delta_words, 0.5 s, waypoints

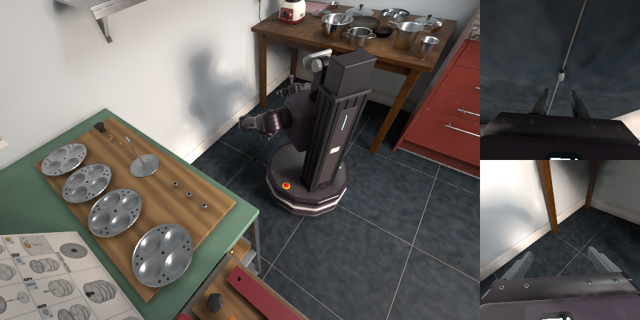R 244 970 1413, -12 57 81, 99 0 15, 110. L 128 1389 1407, 27 85 46, -86 0 51, 40. Base. Camera 1460, -7 77 63, 100 9 0

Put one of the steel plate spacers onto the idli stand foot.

R right 0 L right 1 down 55 away 4 tipaway 0 B500500500
